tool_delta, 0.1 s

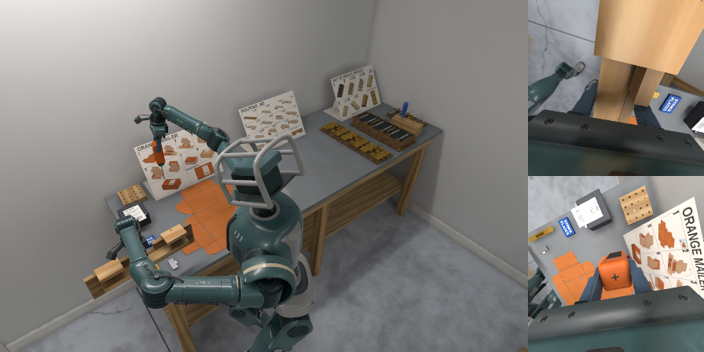R -515 926 1351, -20 97 -10, -44 0 90, 42. L -480 1082 805, 0 100 -1, -64 1 77, 58. Base. Camera 1278, -1 64 77, 100 2 0

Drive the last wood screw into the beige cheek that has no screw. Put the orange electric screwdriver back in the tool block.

R500499498500500500490 L499499497500500500460 B508502506
